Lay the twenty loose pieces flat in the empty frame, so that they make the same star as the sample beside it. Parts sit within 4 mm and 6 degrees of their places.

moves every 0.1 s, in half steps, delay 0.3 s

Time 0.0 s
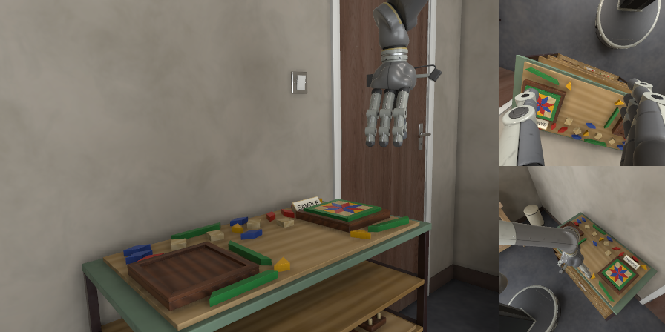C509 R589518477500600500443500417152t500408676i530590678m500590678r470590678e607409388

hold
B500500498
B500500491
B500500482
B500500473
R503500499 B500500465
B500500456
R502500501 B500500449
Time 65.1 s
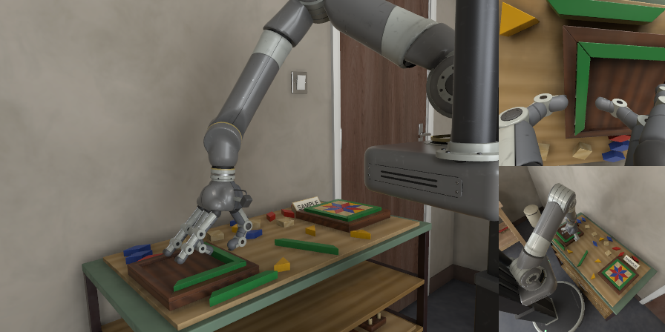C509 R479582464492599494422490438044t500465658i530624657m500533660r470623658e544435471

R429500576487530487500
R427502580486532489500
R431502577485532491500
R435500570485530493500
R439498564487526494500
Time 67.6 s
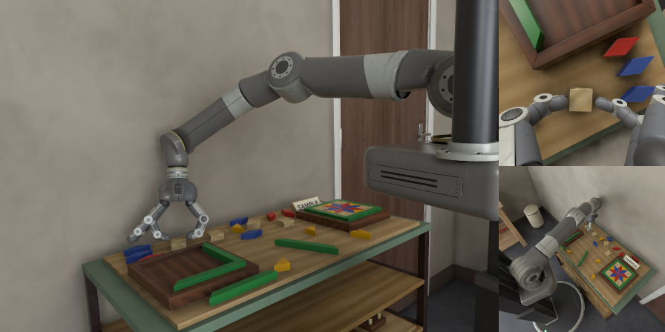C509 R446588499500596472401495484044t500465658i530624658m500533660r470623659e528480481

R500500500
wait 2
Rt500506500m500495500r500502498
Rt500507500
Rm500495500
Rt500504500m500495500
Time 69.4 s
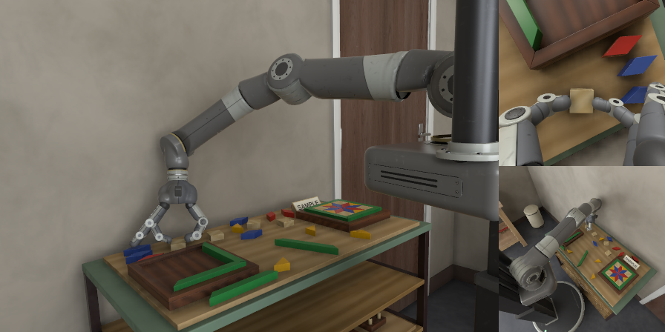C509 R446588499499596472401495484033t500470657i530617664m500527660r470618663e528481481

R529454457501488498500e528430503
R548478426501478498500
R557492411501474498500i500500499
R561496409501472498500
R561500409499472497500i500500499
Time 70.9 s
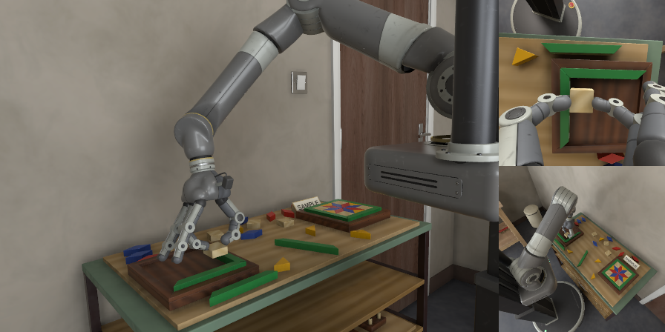C509 R478576451513597478421497439033t500470658i530611668m500527660r470617664e540440472

hold
hold
hold
hold
R500502500502500501500
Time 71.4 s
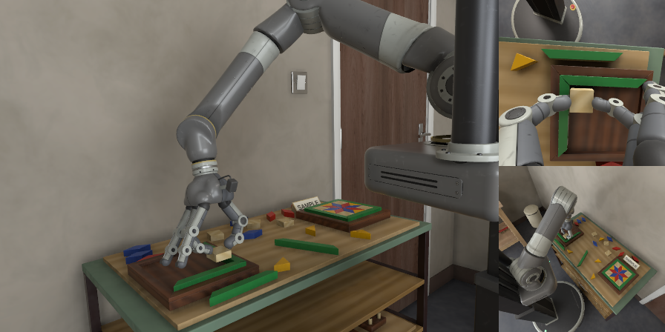C509 R480577448514596478421497438033t500470658i530611668m500527660r470617664e540440472

R502506501504502505500
R502508501504502505500
R502508501
R500510500
R500512500
R500512500
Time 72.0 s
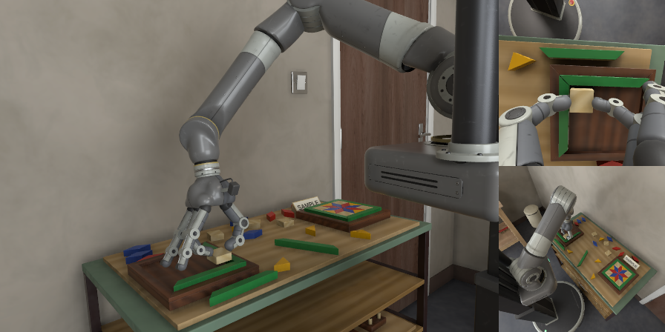C509 R480578449511597480421496439033t500470658i530611668m500527660r470617664e540440472

R500510500
R500510500
R503508499
R504504500
R506500501
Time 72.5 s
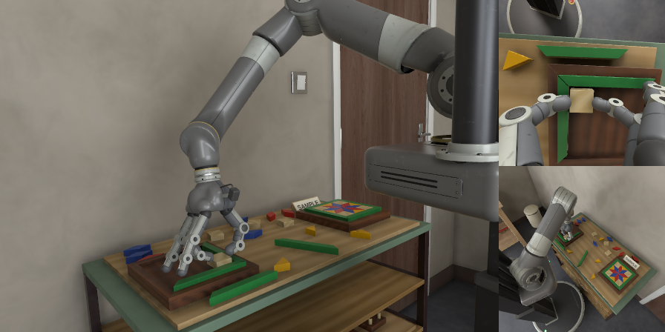C509 R480581449511597480421497439033t500470658i530611668m500527660r470617664e539441472

R507500500
hold
hold
hold
hold
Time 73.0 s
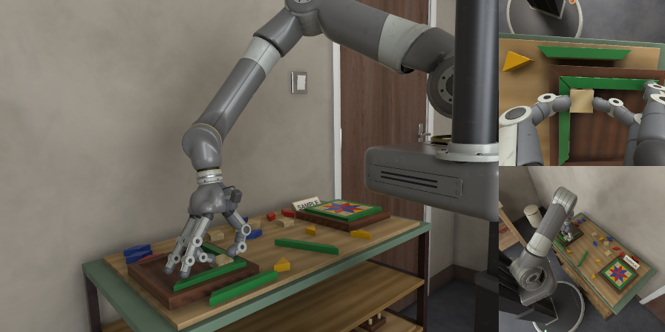C509 R481582449511597480421496439033t500470658i530611668m500527660r470617664e539442472

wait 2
Rt500501499m500499500
Rt500500501m500499500
Rt500498500m500502500
Rt500497500m500503500
Rt500495500m500505500
Rt500495500
hold
Rt500497501
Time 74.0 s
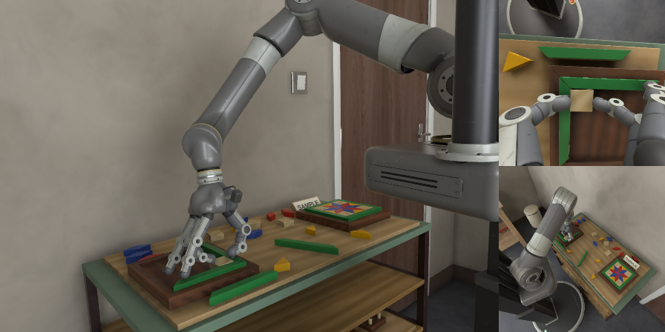C509 R481582449511597480421496439035t500469658i530611668m500528660r470617664e539442472

Rt500497501
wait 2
R502500501
R505492508
R507478519500502500500
R511474532499514502500t500501500i500505496r500503498
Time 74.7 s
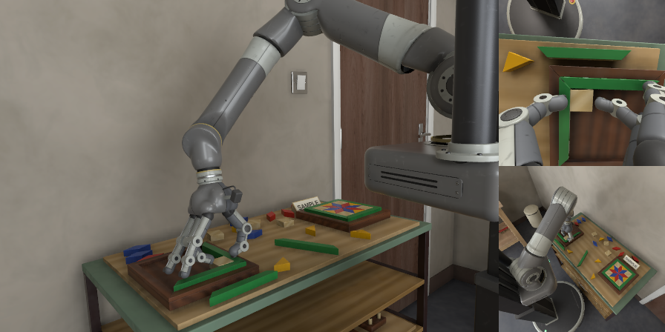C509 R481582449511597480421497439044t500464658i530611668m500532660r470617664e539442472

R515484544497536501500i500509493r500505496
R517492555496556502500i500511492m500501500r500506495
R520498562496568502500i500509493
R522498563496574502500r500503497
R524498564495576504500i500502498r500502498
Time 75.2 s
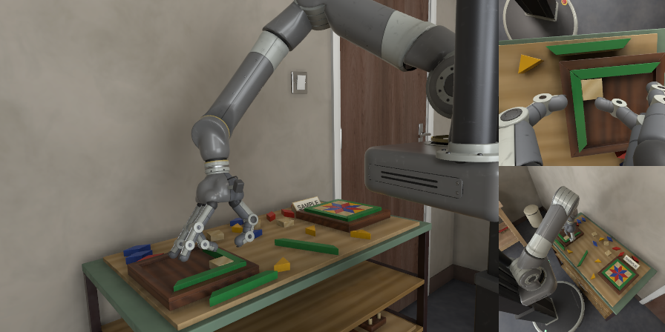C509 R484578458505597476408495461045t500464658i530619662m500532660r470621661e547437476

R523498566497576505500i500504497r500502498
R526498565497576505500r500504496
R525500562497576505500i500502498
R524500564500576504500i500501499
R524498564500576504500r500504496
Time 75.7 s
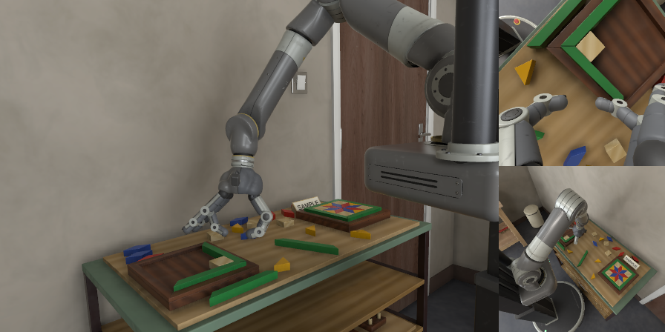C509 R490577475486596476404492526045t500464658i530623658m500533660r470622660e558433481

R520498562501576506500
R523500561501576506500r500503497
R521498560502576504500
R520498562504576505500
R519498561505574503500
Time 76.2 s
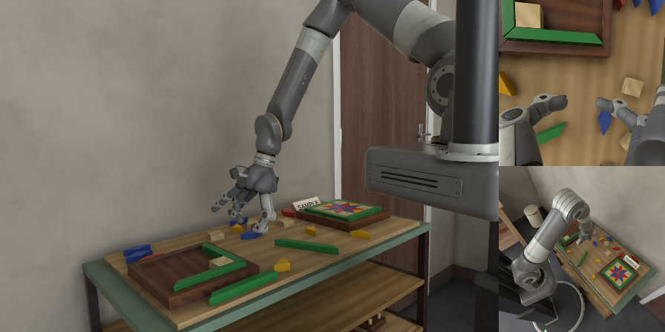C509 R496577493469595493447489584045t500464658i530625657m500533660r470622659e565428480

R519500561505574503500
R517498560506574501500r500503497
R516498554504570500500
R511498547504562500500
R512500545506556499500r500503497
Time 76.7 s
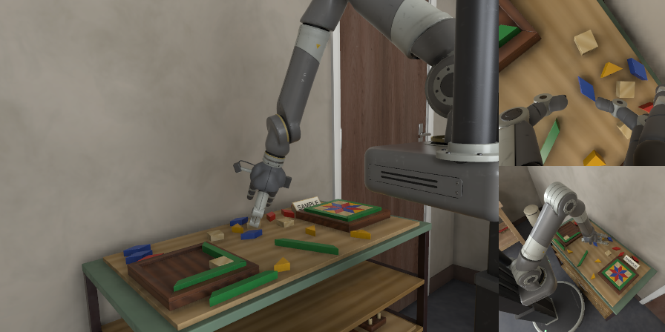C509 R502577512471593522525485596045t500464658i530625657m500533660r470621660e557424470

R510500544506552499500
R507500542506552499500e410536421
R509498543507552497500r500503497e410548418
R510498549505558496500e407568419
R512500557505566496500r500503497e401596417
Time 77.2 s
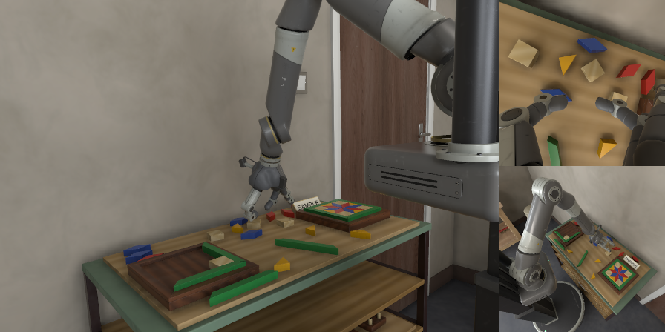C509 R506577525485592536569484571045t500464658i530625657m500533660r470619662e541427457

R512500561506570494500r500503497e407616430
R510498560506570494500r500503497e424624455
R512498561505570496500
R515500563503572495500r500505496
R516502562503568495500r500506495
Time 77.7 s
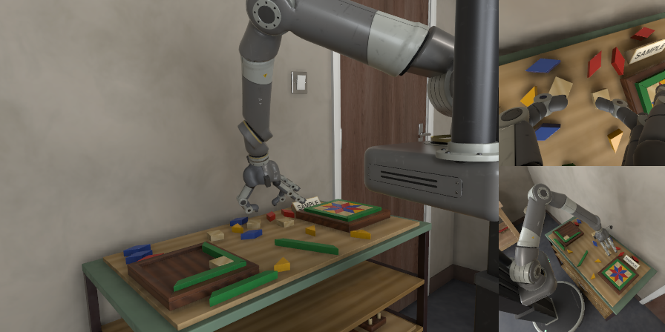C509 R510576540512591540596480517045t500464658i530625657m500533660r470616664e517447438

R513504555503560495500
R514506546502544497500r500505496
R514512539501524498500r500505496
R510512530500508500500r500505496
R505506515499502502500r500503497
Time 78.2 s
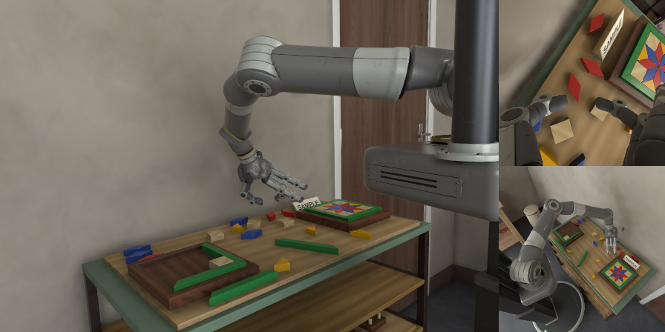C509 R514576556538589527587476457045t500464658i530625657m500533660r470619662e509477446

hold
hold
hold
hold
R500514500t500503500m500495500
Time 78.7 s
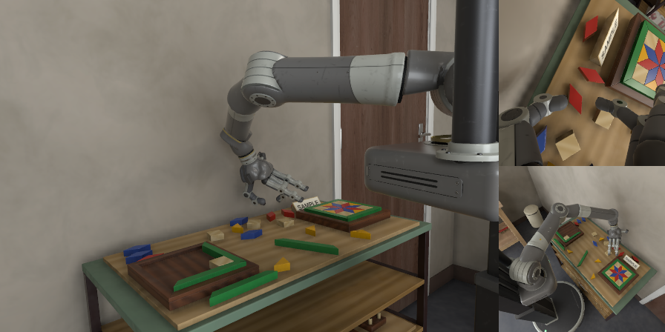C509 R516578561540589524583476450045t500464658i530625657m500533660r470624658e511483454

R498528499
R500522500
R500510500t500503499i500499501m500499499
R500516500t500504499i500495505m500498499r500495504
R498532499500502500500t500501500i500499500m500499500r500501500
R498534499t500501500i500497502m500497500r500497503
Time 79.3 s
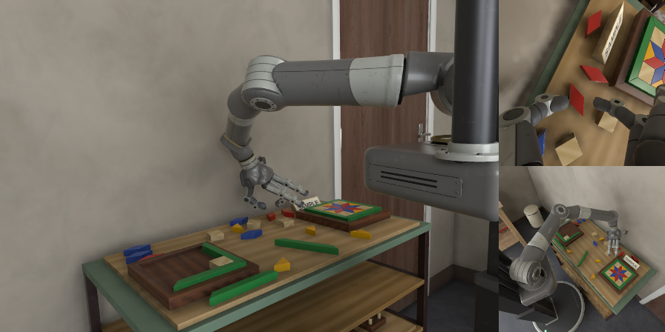C509 R516582561540589524584476451038t500467658i530625657m500529660r470624657e511485455

R500524500i500495504r500494505
R500512500t500501500i500503498m500499500r500501499
Rm500502501r500504497
Rt500501500
hold
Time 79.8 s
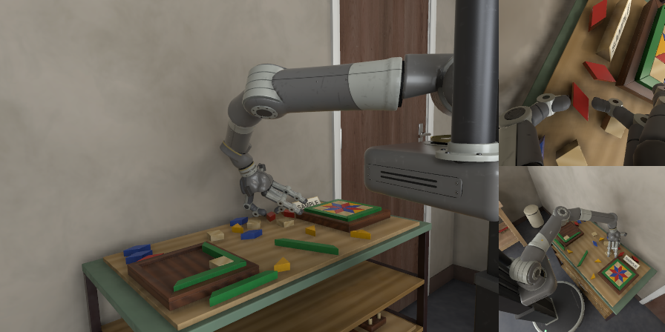C509 R516588561540589523583476450033t500469658i530620660m500526659r470621660e512490456

hold
Rt500505500m500495500
hold
Rt500505500m500495500
Rm500495500
Rt500503500m500495500
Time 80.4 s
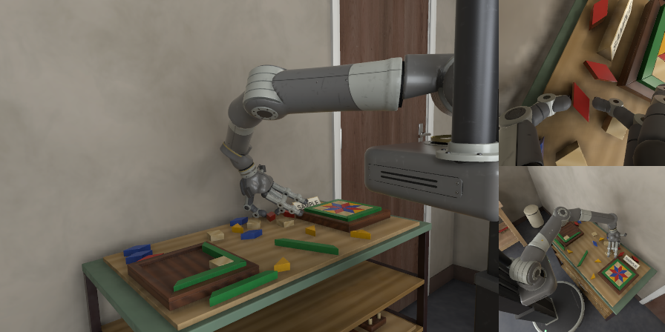C509 R516589561540589523583476450033t500471658i530625657m500527660r470623659e512490456

Rt500503500m500499500
Rt500500499i500499501m500497498r500501499
Ri500496503r500498502
Rt500501499i500495504m500495498r500496503
Rt500502499i500495504r500496503
Ri500493506r500497502
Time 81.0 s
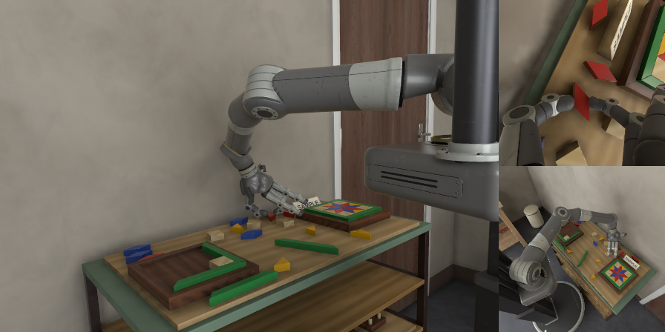C509 R516589561540589523583476450023t500475658i530624657m500521661r470623659e512490456

Ri500493505
R500488500i500496503r500503498
R500468500
R498450492i500498501
R492436479
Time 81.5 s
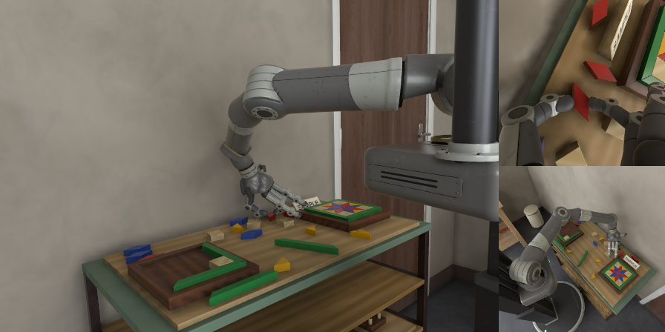C509 R516589561540589523583476450023t500474658i530615665m500521660r470613667e512490456

R482444453500492500500
R468472419500478500500
R460492393499468497500
R457498387499464497500
R456500388500464500500
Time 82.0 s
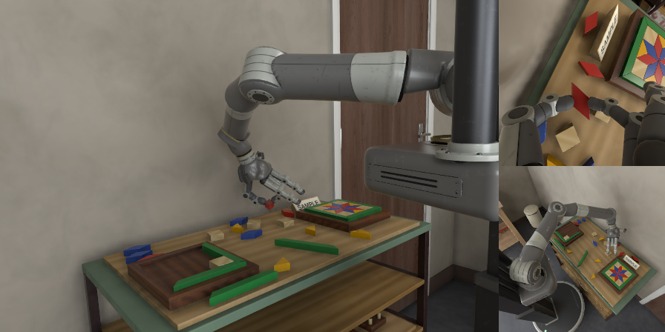C509 R514576556538589525585477452022t500474658i530611667m500520660r470616665e510480449

R458500389498466499500
R457500387498466499500
R458500389498466499500
R458500389498464499500
R458500389500464500500
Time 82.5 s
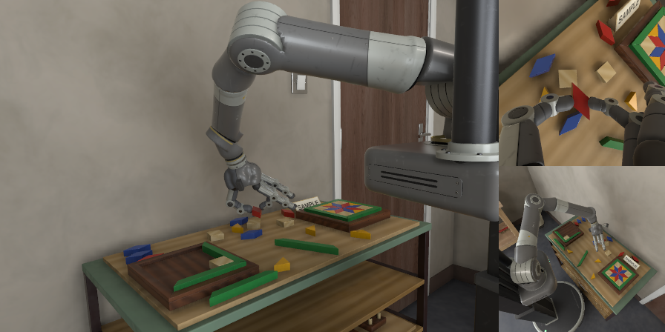C509 R502575526529589536596476483022t500475658i530611667m500520660r470616665e507467418

R458500389498466499500
R458500389498466499500
R459500392498466499500
R458500389497466501500
R459500392499466502500
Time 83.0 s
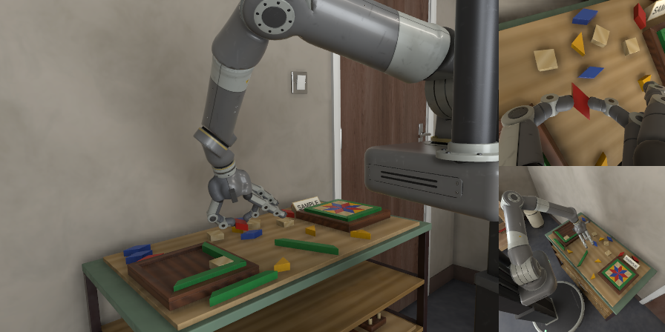C509 R490575495515589543596476516022t500475658i530611667m500520660r470616665e514457392

R460500393500466500500
R462502401498468499500
R467502413498472499500
R474506432498480499500
R479510450499490502500e511502483
